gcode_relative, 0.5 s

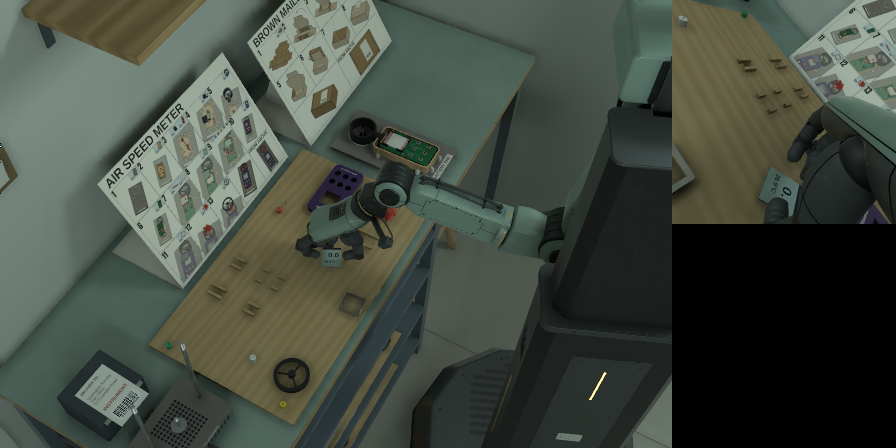R 127 505 808, 0 0 -100, -6 100 0, 28, tips 22 23 129, 22 89 131, 8 52 89, -13 49 79. Base. Camera -848 358 2288, 58 8 -81, 12 -99 -1

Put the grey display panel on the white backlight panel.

G91 G1 X10.6 Y1.3 Z1.2 A0.0 B0.0 C-0.9 S27.8
